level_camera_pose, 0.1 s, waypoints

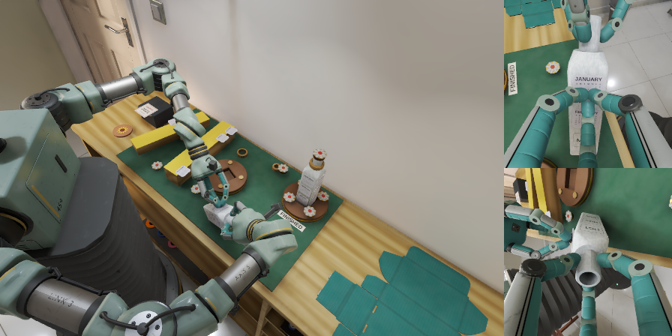R -23 704 416, -39 71 59, 8 67 -74, 23, tips 0 -19 146, 17 11 146, -17 11 146. L -72 726 494, 39 66 -64, -54 -40 -74, 1, tips 0 8 146, 7 -3 146, -8 -5 147. Base. Camera 898, 3 75 66, 100 -4 0
R494676354461571559508567426023t500500500i500500500m500500500 L482682374539566436446460426001t500500500i500500500m500500500 B500500500

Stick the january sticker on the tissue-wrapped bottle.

R494676354461571559508567426008t501513494i483490491m519489489 L483683373537571440447462424000t500497499i497502498m504502498
